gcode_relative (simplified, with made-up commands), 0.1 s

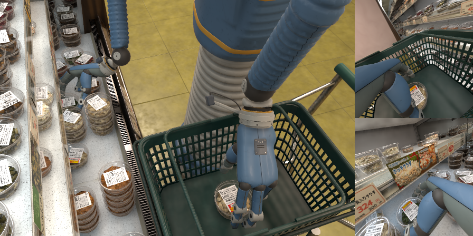R 762 -98 85, 61 43 -66, 55 -83 -4, 105, tips 26 7 198, 42 144 200, 11 133 200, -19 68 91. L 359 679 317, 17 -3 -98, -18 -98 0, 143, tips 26 10 198, 42 -160 200, 11 -159 200, -18 -65 106. Camera 662 1058 1161, -22 -62 -75, -94 34 0

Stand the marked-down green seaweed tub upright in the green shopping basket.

T1 G91 G1 X0.3 Y-0.2 Z0.1 A0.0 B0.0 C0.0 S90.9
T2 G91 G1 X9.4 Y2.4 Z14.6 A1.2 B0.3 C3.4 S143.3
